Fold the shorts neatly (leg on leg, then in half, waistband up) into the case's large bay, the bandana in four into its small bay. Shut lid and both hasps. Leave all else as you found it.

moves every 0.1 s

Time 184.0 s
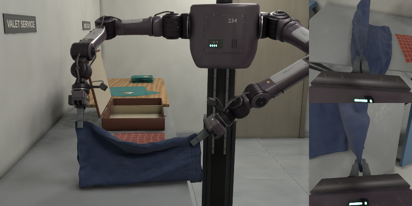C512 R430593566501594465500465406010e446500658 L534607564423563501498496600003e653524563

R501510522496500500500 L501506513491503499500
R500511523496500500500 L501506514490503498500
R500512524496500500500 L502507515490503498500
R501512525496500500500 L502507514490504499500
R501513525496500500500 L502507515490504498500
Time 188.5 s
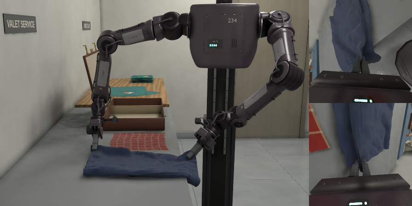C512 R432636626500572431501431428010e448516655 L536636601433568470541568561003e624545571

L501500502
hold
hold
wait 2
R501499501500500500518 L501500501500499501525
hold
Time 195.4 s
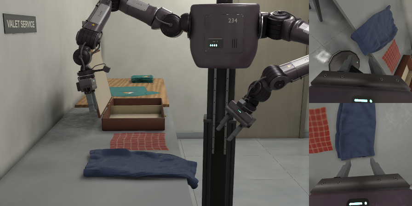C512 R437583598518598491501491400060e453468659 L567604580443581513442449563050e677520573

B500509482
B501513475
B501517467
B501521460
B502524454
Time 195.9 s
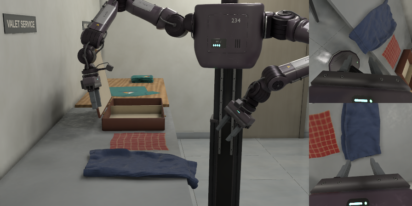C512 R440583612517598489490491401060e462468671 L566604580445581519449449569050e675520562

B502527449
B502529443
B503532437
B504534433
B503536429
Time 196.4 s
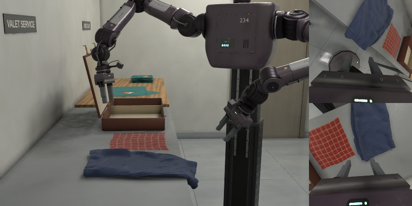C512 R449583639514598486467491406060e484468692 L565604579451581531466449579050e666520537

B503538426
B504539423
B505540421
B504541419
B504542418
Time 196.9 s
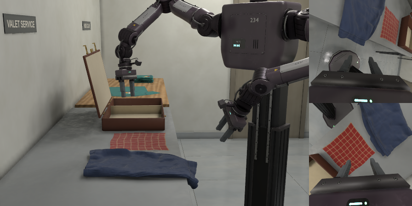C512 R470583671509598482441491420060e520468711 L563604580462581544491449586050e648520509

B504542418
B505541419
B504540421
B504539423
B504538425
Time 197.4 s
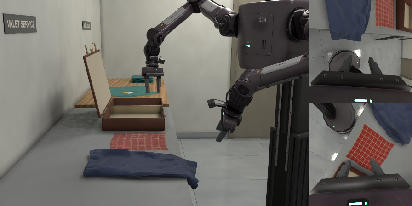C512 R502583696503598481419491442060e561468719 L562604580478581554518449584050e620520487

B504537428
B503535432
B503532437
B502529442
B502527448
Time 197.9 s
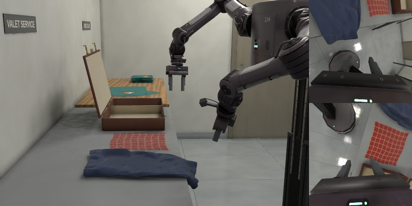C512 R532583708498598480407491464060e595468716 L561604581492581558539449577050e593520476

B502524454
B502520460
B501517466
B500514473
B500510481
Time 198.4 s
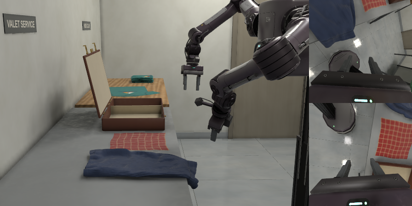C512 R550583712495598481403491478060e614468710 L560604581501581558550449570050e577520473

B500506489
B500502495
hold
hold
hold
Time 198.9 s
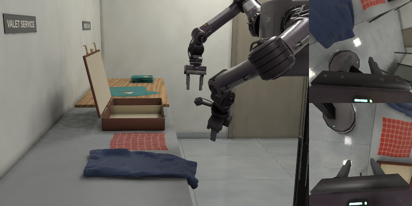C512 R553583712495598481402491480060e617468709 L560604582502581558551449569050e575520473

hold
hold
R501502494500500502520 L501501498502498500530
R501505490500500504500 L500503498503496501500
R502507486499500505500 L500505498503495501500
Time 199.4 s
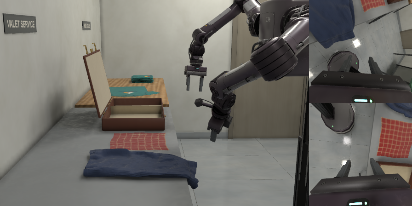C512 R553584710492598481403488481060e618468709 L560605581500580560549448570054e577520472

R501507485499501506500 L501505498504494501500
R501509482499501506500 L500506497505493501500
R501510481499500507500 L500506497506492502500
R501511479499500508500 L499507498506491502500
R501512478499501509500 L499507498507491502500
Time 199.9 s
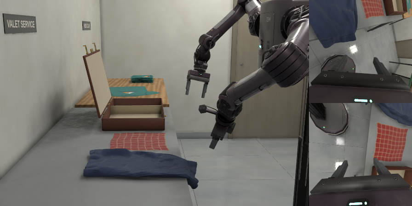C512 R553590701480596479405476482080e621469709 L559608581489574566541442571080e583524468

R500513476499501509500 L499508497507490502500
R500513475499500509500 L499509496507490502500
R501514474498500510500 L499509496508489502500
R501515473498501511500 L498509496509488502500
R501515472499501511500 L498509496509488502500
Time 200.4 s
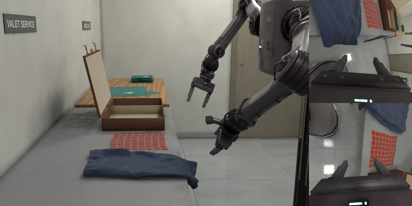C512 R553597689464590477410460483080e622474711 L558613579474564572530434569080e591529466

R501516470499501511500 L498510495508488502500
R501516470498501512500 L499510495509488502500
R500516470498501512500 L499510495509487502500
R500517469498500512500 L498510495509486502500
R501517468498500512500 L498511495510486503500
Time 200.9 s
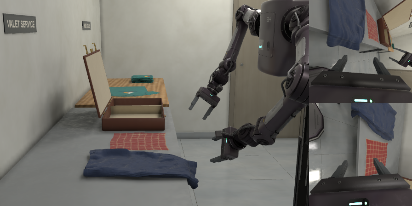C512 R552608671443578475422439487080e619487714 L557619577453550573515423562080e598537468

R502517469498501512500 L498511494510487503500
R501516469499501513500 L498511494509487503500
R501516468499501513500 L498510494509486502500
R501517468498501512500 L499510494510486502500
R501516469498501512500 L498511493509486503500e511522518
